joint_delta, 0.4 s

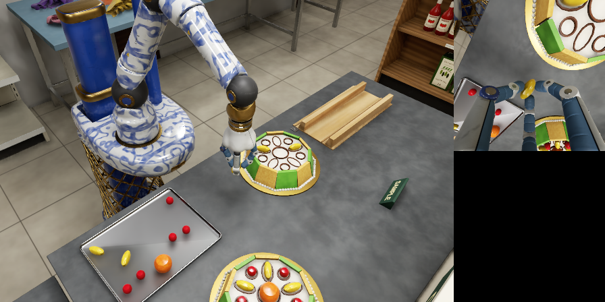R joints -48 19 -42 110 15 57 -10, 458 89 963, -1 -1 -100, 99 16 -1, 20, tips 0 -18 147, 16 9 146, -15 9 146. Torso joints 495. Base. Camera 940 -403 1675, -53 49 -69, 68 74 1

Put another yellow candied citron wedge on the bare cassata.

R458585552377540541525485t500505497i497496498m504494497 B500500500
